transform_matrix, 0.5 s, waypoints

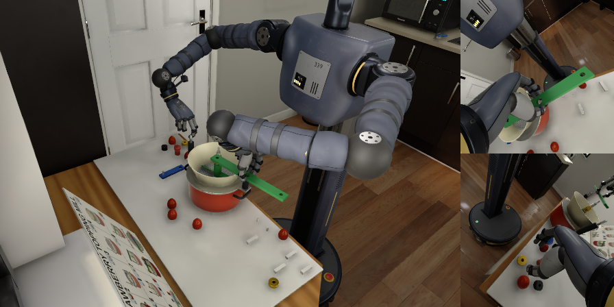R 345 -366 81, 0 0 -100, -26 97 0, 52, tips 15 13 124, 24 80 125, 6 80 125, -10 40 66, -22 39 60. L 415 93 217, 0 1 -100, 97 23 0, 23, tips 15 -27 124, 23 -65 126, 6 -65 125, -10 -42 56, -22 -42 51. Camera 925 634 827, -51 -63 -59, -80 59 6
right matrix: -0.966 -0.257 0.001 0.345 -0.257 0.966 0.004 -0.366 -0.002 0.003 -1.000 0.081; gripper: 0.052; thumb: 0.015 0.013 0.124; index: 0.024 0.080 0.125; middle: 0.006 0.080 0.125; ring: -0.010 0.040 0.066; little: -0.022 0.039 0.060
left matrix: -0.230 0.973 0.001 0.415 0.973 0.230 0.006 0.093 0.005 0.003 -1.000 0.217; gripper: 0.023; thumb: 0.015 -0.027 0.124; index: 0.023 -0.065 0.126; middle: 0.006 -0.065 0.125; ring: -0.010 -0.042 0.056; little: -0.022 -0.042 0.051

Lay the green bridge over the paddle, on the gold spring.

right matrix: -0.940 -0.341 0.001 0.343 -0.341 0.940 0.000 -0.376 -0.001 0.000 -1.000 0.054; little: -0.021 0.039 0.060
left matrix: -0.270 0.963 0.004 0.401 0.963 0.270 0.003 -0.021 0.001 0.005 -1.000 0.237; gripper: 0.008; thumb: 0.017 -0.047 0.118; index: 0.022 -0.054 0.123; middle: 0.006 -0.054 0.122; little: -0.021 -0.041 0.051
